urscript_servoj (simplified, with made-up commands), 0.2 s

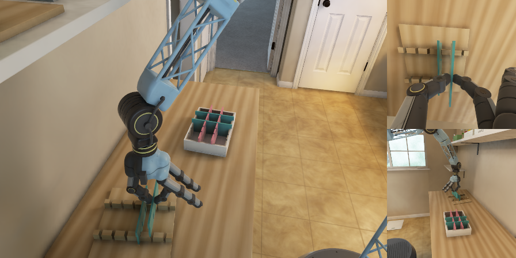R joints 18 72 29 81 135 -42 30, 805 9 117, -4 0 -100, -100 1 4, 0, tips 0 -12 175, 30 120 161, 0 10 177, -30 126 155. Torso joints 806. Base. Camera 689 547 757, 1 -80 -60, -100 -3 2
servoj([0.3153, 1.2482, 0.5137, 1.4181, 2.3630, -0.7274, 0.5259])
rq_move(255)
set_thumb([0.000, -0.012, 0.175])
set_index([0.030, 0.120, 0.161])
set_middle([0.000, 0.010, 0.177])
set_ring([-0.030, 0.126, 0.155])
set_torso([0.806])
set_base([0.000, 0.000, 0.0000])

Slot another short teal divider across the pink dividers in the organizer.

servoj([0.3821, 1.1824, 0.5504, 1.4813, 2.3526, -0.7636, 0.4174])
set_thumb([0.000, 0.004, 0.167])
set_index([0.030, 0.125, 0.156])
set_middle([0.000, -0.016, 0.164])
set_base([0.000, 0.000, -0.0002])
